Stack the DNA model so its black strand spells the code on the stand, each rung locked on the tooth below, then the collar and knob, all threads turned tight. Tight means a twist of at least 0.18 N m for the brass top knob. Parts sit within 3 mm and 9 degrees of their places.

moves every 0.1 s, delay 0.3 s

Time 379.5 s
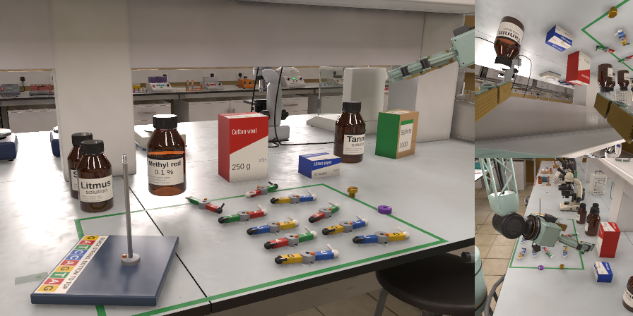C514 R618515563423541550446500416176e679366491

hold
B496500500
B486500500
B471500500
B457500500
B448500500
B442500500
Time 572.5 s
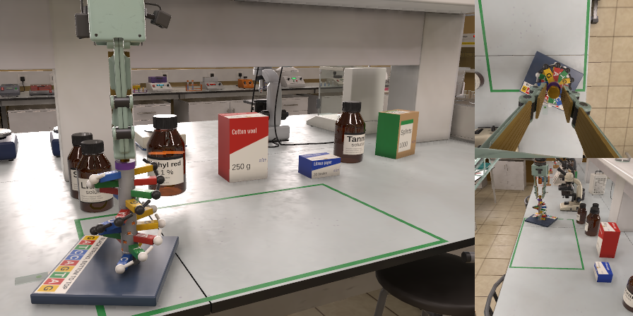C514 R455535428500600500528500404037e570425431

R500499500500457500500
R500500500500457500500
R500500500500458500500
R500500500500458500500
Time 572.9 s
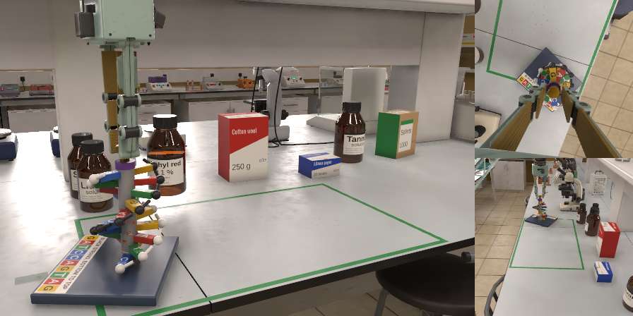C514 R455535428500600500563500422037e570424431

R500500500500457500500
R500500500500457500500
R500500500500457500500
R500500500500459500477
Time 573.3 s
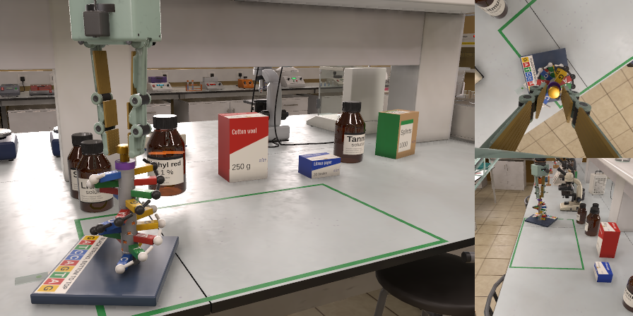C514 R455535428500600500596500473037e570424431

R500500500500472500500
R500500500500488500500
hold
R500500500500501500500
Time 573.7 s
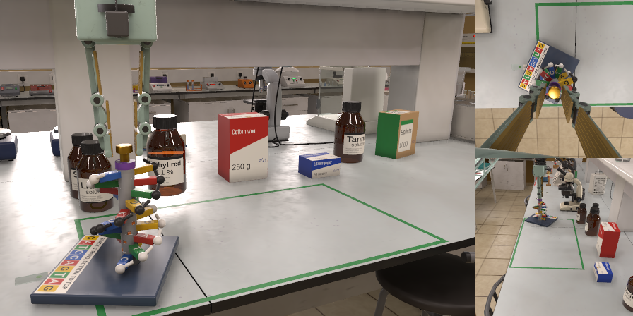C514 R455535428500600500594500534036e570424431

R500500500500514500500
R500501499500531500500
R500501499500542500500
R500501500500544500500
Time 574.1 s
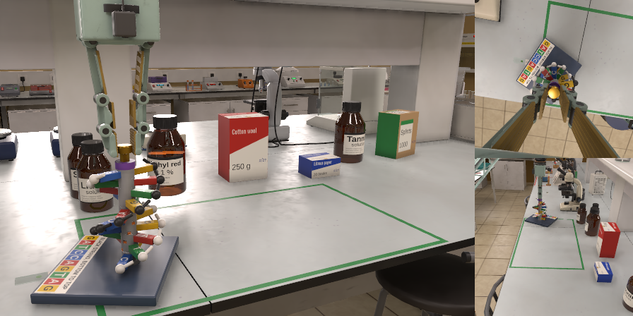C514 R455535428500600500590501544026e570424431

R499501500500543500500
R500500500500543500500
R500500500500544500500
R500500500500544500500
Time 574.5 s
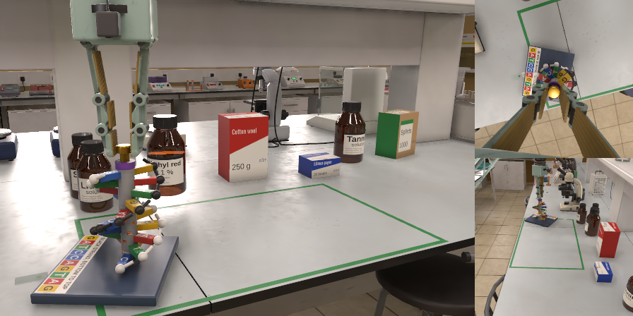C514 R455535428500600500600500494027e570424431

R500500500500543500500
R500500500500543500500
R500500500500543500500
R500500500500533500500
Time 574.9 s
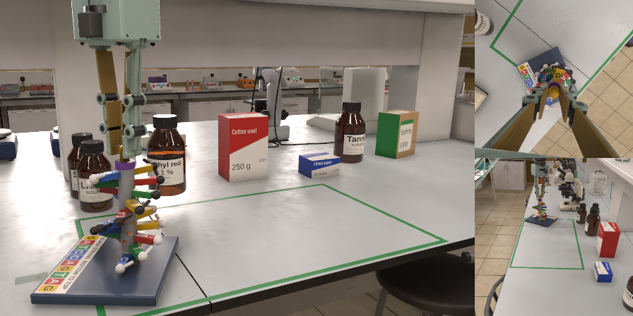C514 R455535428500600500578500437027e570425431

R500500500500516500500
hold
hold
R500500500500501500528
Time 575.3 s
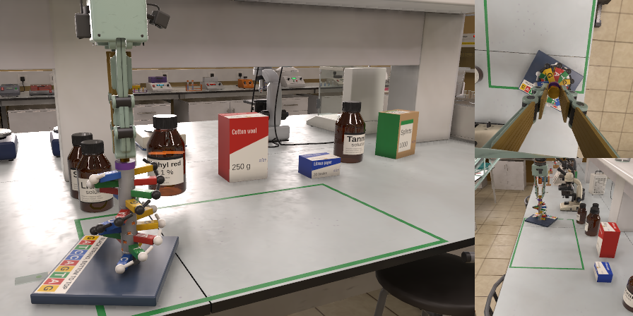C514 R455535428500600500532500405027e570425431

hold
hold
hold
hold
hold
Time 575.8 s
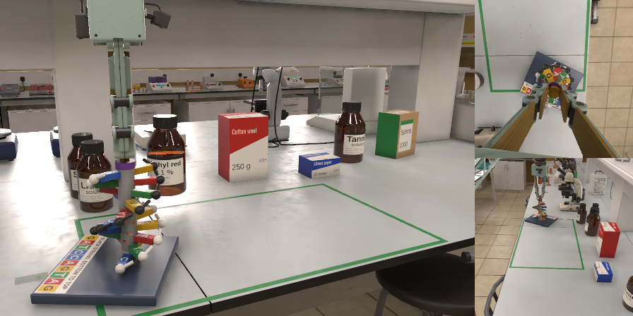C514 R455535428500600500528500404032e570425431

R500498500
R500493500
R501486500
R502476500
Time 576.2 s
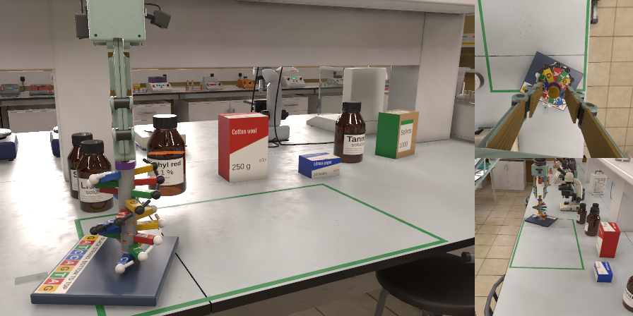C514 R455535428500600500528500404055e570425431

R505467500
R512460500
R520457500
R530459501
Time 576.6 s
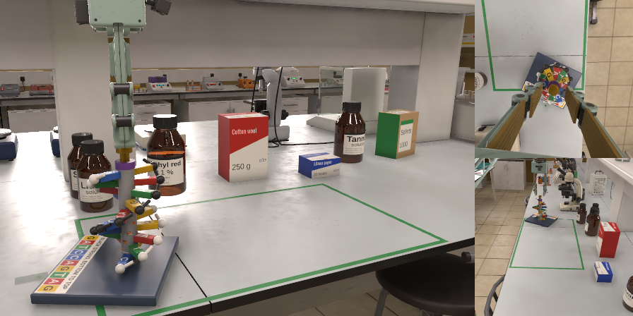C514 R455528428500600500528500404055e571423431

R537463501
R539471501
R535479501
R528487501
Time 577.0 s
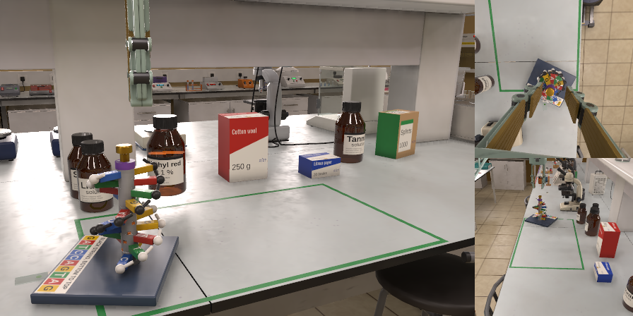C514 R465511428499600500528500404055e580410431

R519493500
R510497500
hold
hold
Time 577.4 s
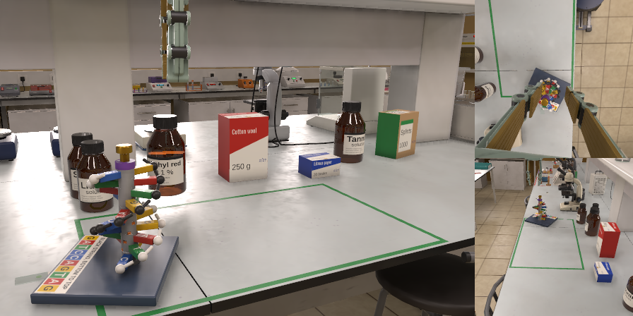C514 R478503429498600500528500404055e594394432

hold
hold
hold
hold
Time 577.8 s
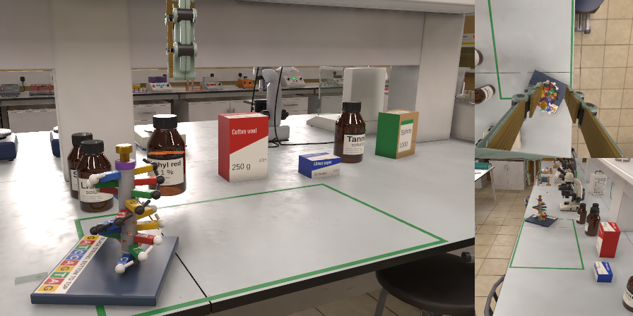C514 R480502429500600500528500404055e596393432

hold
hold
hold
hold
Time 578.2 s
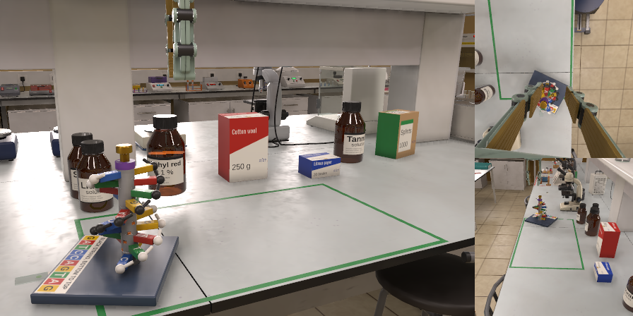C514 R480502429500600500528500404055e595393432

hold
hold
hold
hold
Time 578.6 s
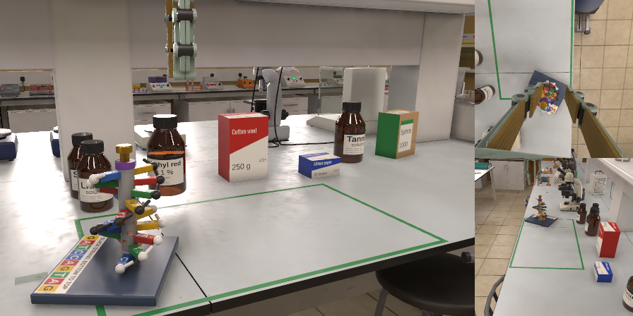C514 R480502429500600500528500404055e595393432

done
